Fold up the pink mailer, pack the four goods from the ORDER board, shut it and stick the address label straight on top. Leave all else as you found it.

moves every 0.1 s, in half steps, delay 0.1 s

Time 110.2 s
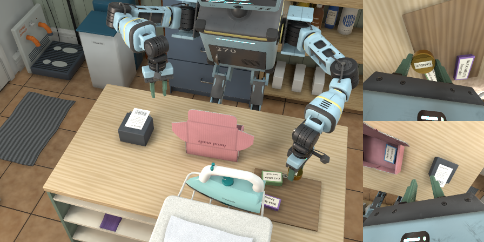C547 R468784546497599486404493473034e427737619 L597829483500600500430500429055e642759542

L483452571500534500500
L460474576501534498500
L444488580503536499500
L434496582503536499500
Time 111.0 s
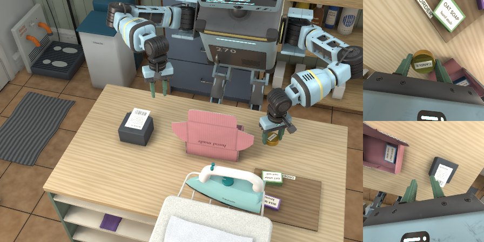C547 R468784546497599486404493473034e427737619 L576819516500600499404500473055e646749546

L407500554500536500500e430494481
L402500545500534500500e418494482
L400500540502534501500e410498485
L399502537502536501500e406500490
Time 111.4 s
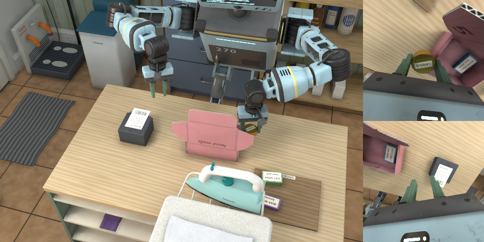C547 R468784546497599486404493474034e427738619 L555820528500600500400500500055e632747542

L400504535500536500500
L419520529500528500500
L450550517499516502500
L477574507499506502500
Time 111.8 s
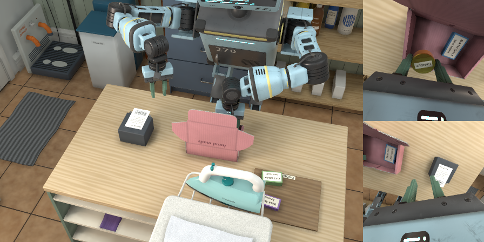C547 R468784546497599486404493474034e427737619 L536823534501600500403501523055e612749540

L495586502
L500576500
L501548498e492520498
L501528498
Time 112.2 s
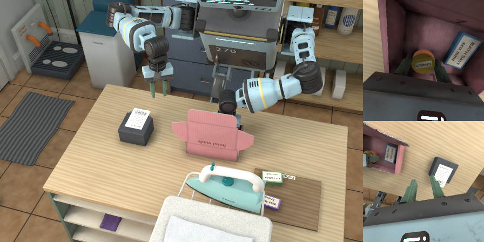C547 R468784546497599486404493473034e427737619 L534840535500600500403500524055e607759539

L500520500
L500516500
L500506500
hold
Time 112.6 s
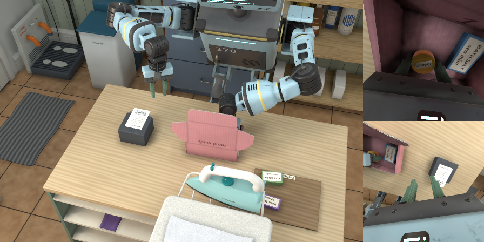C547 R468784546497599486404493474034e427737619 L534843535500600500403500524055e606761539

hold
L500500500
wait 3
L500500500500500500511
hold
L500502500
hold
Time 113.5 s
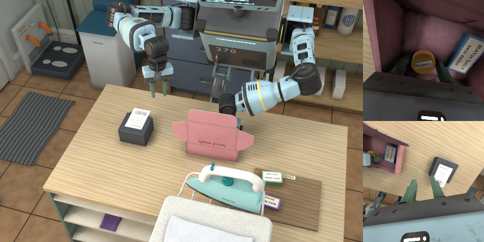C547 R468784546497599486404493474034e427737619 L534843535500600500403500524066e606761539

hold
hold
L500482500
L500442500
L503408499
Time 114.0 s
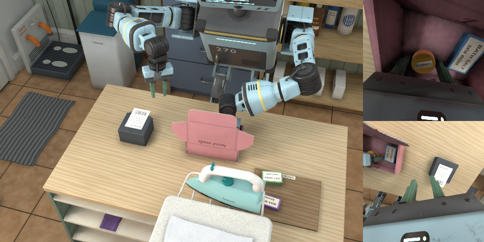C547 R468784546497599486404493474034e427737619 L534842535500600500403500524066e606760539

L509396500
L528414493498500499500
L561450477493498501500e564464505
L589482464490498502500e590478506
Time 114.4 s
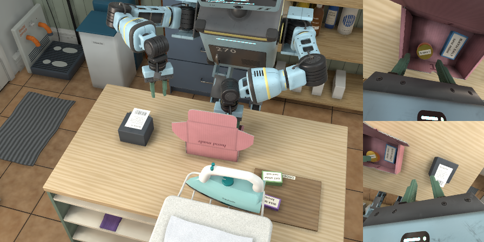C547 R468784546497599486404493474034e427737619 L537822534500600499403500524066e612750540

L599496462490498502500e597490509
L600500460490496502500e599496515
L598500459488496503500e596500520
L591500450488496503500e588504523
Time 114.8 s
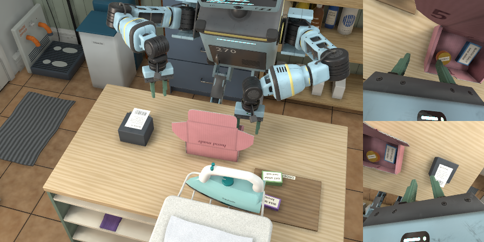C547 R468784546497599486404493473034e427738619 L557820526498600491402500522066e633747542

L579504433488496501500
L558506417488498501500
L534510401488496503500
L513512396488496503500
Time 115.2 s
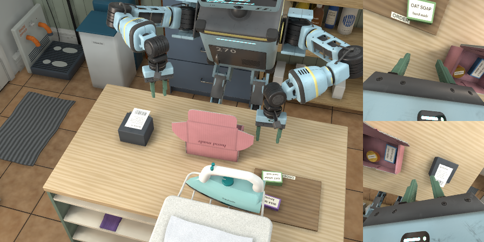C547 R468784546497599486404493474034e427738619 L575820512496598482402500520066e648749547

L501512402488498501500e471508487
L496508417491498500500e470504488
L496504447493498501500
L497504477
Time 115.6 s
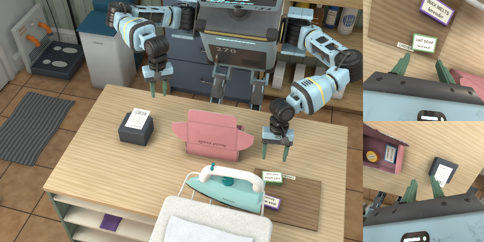C547 R468784546497599486404493474034e427737619 L577823492496597475402500518066e644752544

hold
L498500499
hold
hold
hold
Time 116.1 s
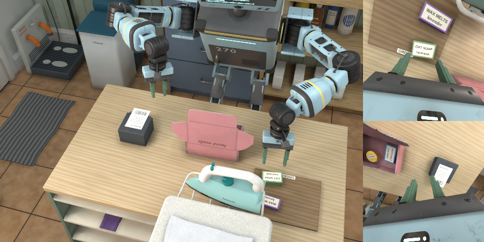C547 R468784546497599486404493474034e427737619 L576823489495596473402500517066e642752544

hold
L499500502
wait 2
L496522494500496500529
L494546489500494500500
L495554487500496500500
L495548487500498500500
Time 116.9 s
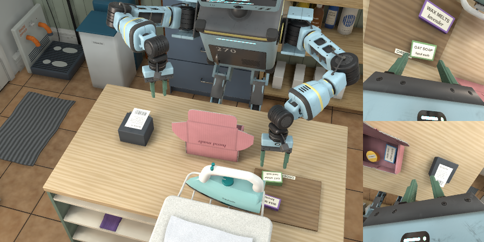C547 R468784546497599486404493474034e427737619 L576828488496596473401500515081e641755543

L497542488
L499538488
L498532490
L497526492
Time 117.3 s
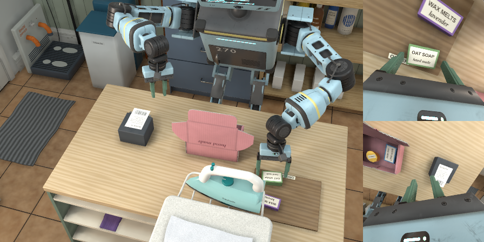C547 R468784546497599486404493474034e427737619 L575838485496596473401500514095e638760541

L500516496
L501506498
hold
hold
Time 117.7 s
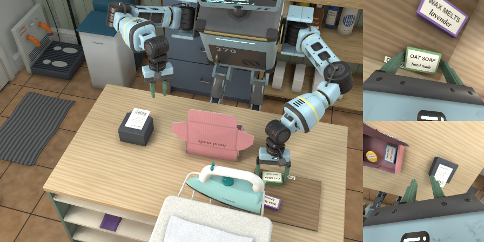C547 R468784546497599486404493474034e427737619 L575841484496596473401500514095e636762541

L500500500500500500497
hold
hold
L500500500500500500497
hold
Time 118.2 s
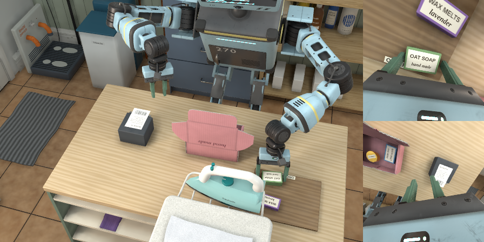C547 R468784546497599486404493474034e427737619 L575841484496596473401500514092e636762541

L500500500500500500497
hold
L500500500500500500497
hold
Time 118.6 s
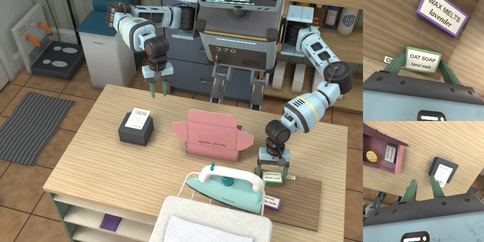C547 R468784546497599486404493474034e427737619 L575841484496596473401500514083e636762541

L500500500500500500497
hold
L500500500500500500497
hold
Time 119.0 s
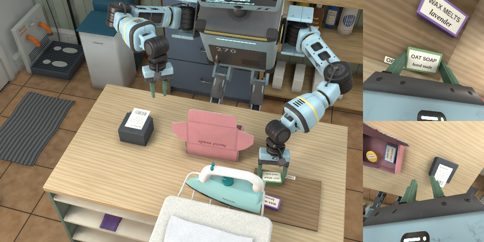C547 R468784546497599486404493474034e427737619 L575841484496596473401500514080e636762541

L500500500500500500497
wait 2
L501494503
L501466512
L504434524
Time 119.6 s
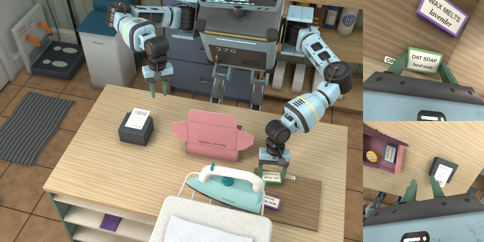C547 R468784546497599486404493474034e427737619 L575841484496596473401500514077e636762541

Re501500498 L511420543e538450518
L515424562500502500500
L509440577500504500500
L497456589500504500500
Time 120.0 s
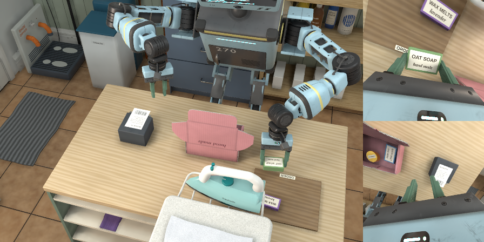C547 R468784546497599486404493473034e427737619 L577826493496596473401500515077e644753544

L481474595500504500500
L464488592501504498500e495480502
L441498576503506499500e461484489
L420500558e434484481
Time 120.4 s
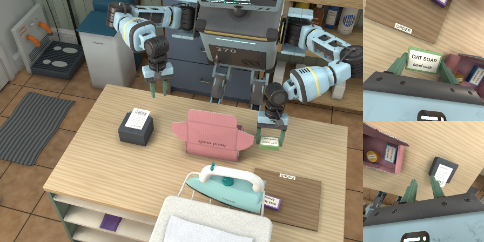C547 R468784546497599486404493474034e427738619 L572819514495596472402500518077e645747546

L405500533500504500500
L398500515500504500500
L396500507500504500500
L398500506500504500500
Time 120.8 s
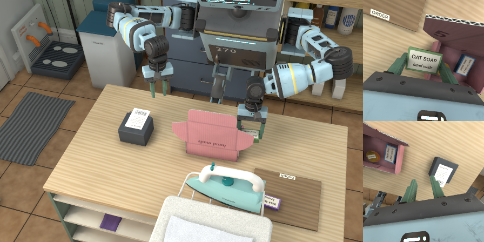C547 R468784546497599486404493474034e427737619 L553819520494596473402500521077e631746542

L398504506500506500500e401504496
L408514504e411508501
L439540503499502502500
L476568500
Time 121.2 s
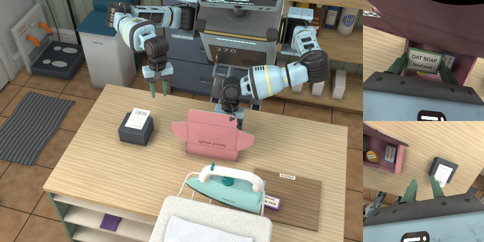C547 R468784546497599486404493474034e427737619 L532821521494596473403501524077e609748541

L497582497
L503580497
L503556499
L502530501
